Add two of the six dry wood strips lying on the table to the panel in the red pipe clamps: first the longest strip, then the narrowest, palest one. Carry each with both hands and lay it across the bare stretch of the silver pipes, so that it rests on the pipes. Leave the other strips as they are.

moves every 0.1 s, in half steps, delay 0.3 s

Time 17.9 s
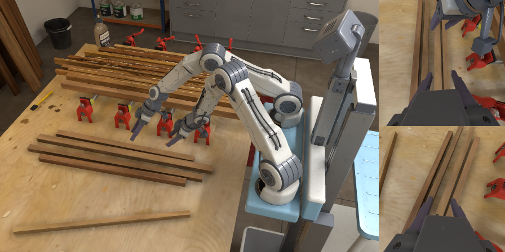C543 R436789534449585486493512599045e523685535 L479785525447581524518484597048e533668485

R480534360495490503500 L490542382498488497500
R481534359496490500500 L490542382497488495500
R487536361496490500500 L491542384497488495500
R490536362497492502500 L491542384497488495500
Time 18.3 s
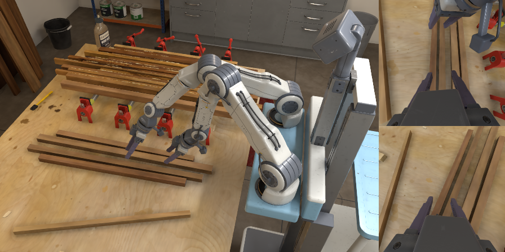C543 R433794511449584481488514598045e520691524 L477792506446582519512485598048e526669480

R492538362497492502500 L492542386497488495500
R492538362499492503500 L491542388498488497500
R493538364499494503500 L490542391496488497500
R495536368500494504500 L488542397496488497500
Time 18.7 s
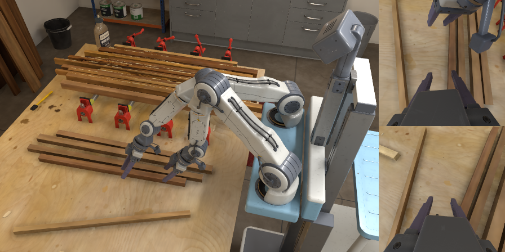C543 R432799492450584478483516597045e518696515 L476798489447584515506486599048e520671475

R497534378498496505500 L489540406496490497500
R497534392498496505500 L490538416496492497500
R497534408 L491536427497494499500
R496532422497498504500 L491534439497494499500
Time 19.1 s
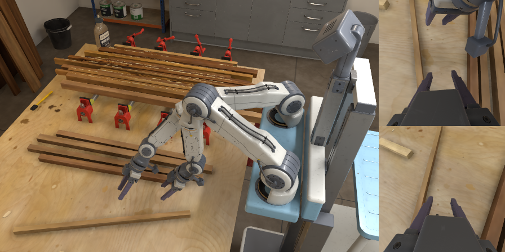C543 R431806467449583475479516596045e519708500 L474806470448585510499488599048e508678463

R497528440 L493532451
R495524455 L493528463
R496518472 L496518477
L498510488
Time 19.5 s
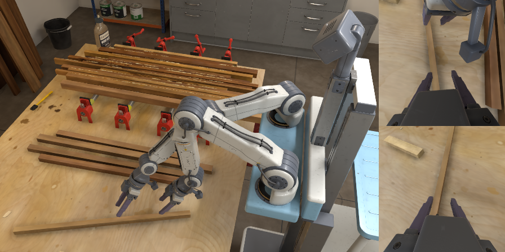C543 R430811455448581474478516596045e520716495 L473811460449585507496489599048e503682457

hold
hold
hold
hold
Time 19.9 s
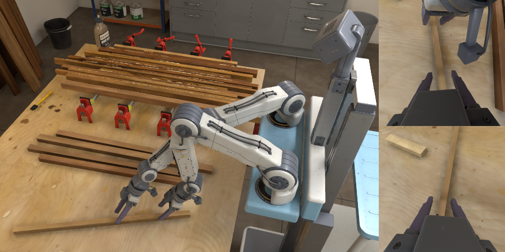C543 R430814451448581474477517596045e521723492 L472814456449586507495489599048e501686453

R500506500500500500491 L504508500498500501488
R500514500 L506516499
R500524500 L506526499
R500528500 L502530499500498500500
R500528500 L502530499
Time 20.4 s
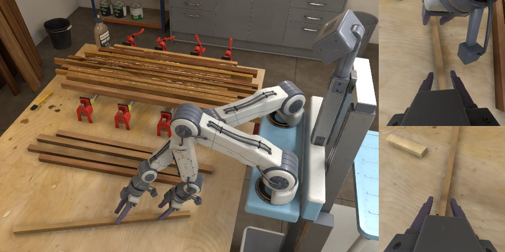C543 R430814450448581474477517596036e521725492 L473814456448585506495490599036e500687454

R498522501 L500524500
R501516502
hold
L500502500
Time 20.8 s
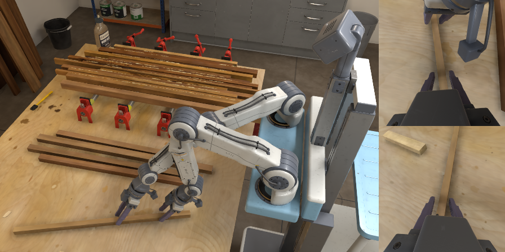C543 R430818450448581474477517596036e521729492 L473818456448585506495490599036e499691454

R500500500
hold
hold
R500500500500500500464 L500500500500500500464
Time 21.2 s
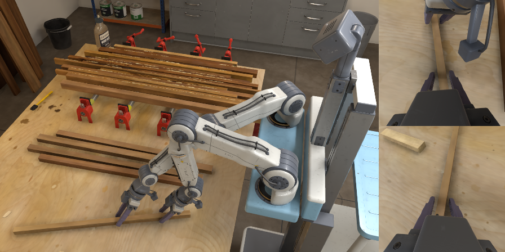C543 R430820451448581474477517596036e521731492 L473820456448585506494490599036e498693455

hold
hold
R500500500500498500500
R498492501 L497492504
R494478506 L494478506
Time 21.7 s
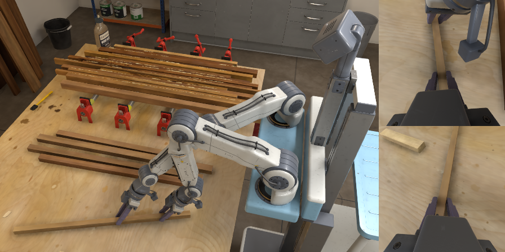C543 R430820451447581474478516596023e521731492 L473820456448585505494490599022e498693455

R489460517 L489460517
R484442534498498501500 L486442533501504502500
R485430559498500501500 L485432556501506502500
R486426586498502501500 L487428580503510501500
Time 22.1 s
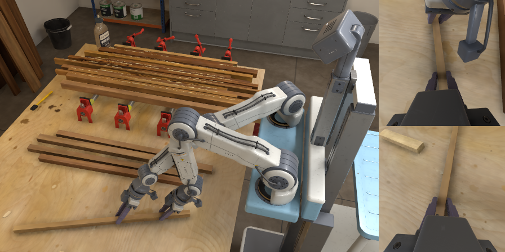C543 R429818451448581475479516596023e521730492 L473819457449586505493490599022e499692455

R490426606498504501500 L491428599503512501500
R494432620500504500500 L495434610503512501500
R499438626499504498500 L499440617503512501500
R501444630499506498500 L503446622503512501500
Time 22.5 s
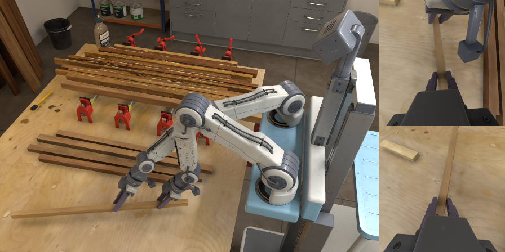C543 R427808462447581476481516597023e519718496 L471808466449586506496491599022e505682460

R505448632497506499500 L506450622503514501500
R506452634497506499500 L507452624504514503500
R508452635497506499500 L508454626504514503500
R508452635497504499500 L510454625504514503500
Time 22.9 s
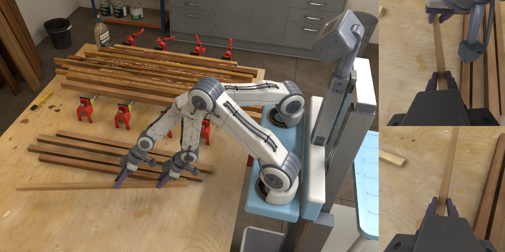C543 R426798482445581479486516598023e518703506 L470799484450586508500491600021e515673469

R510454634496504497500 L513454626503514501500
R513456635497504499500 L514456625503514501500
R514458632497504499500 L514458625503514501500
R513458630497506499500 L515458622503514501500
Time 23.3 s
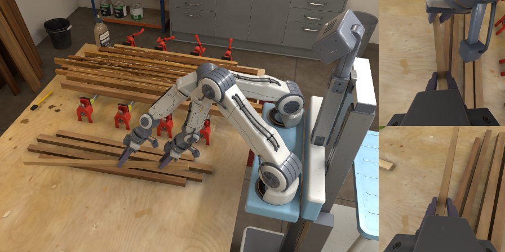C543 R428791505444581482492516598023e519693518 L471792504450586511506491599021e524669477

R515458631497506499500 L515458622503516501500
R516460633498506501500 L518458623504516500500
R517460634498506501500 L519460625504516500500
R518462636498506501500 L520462626503516501500
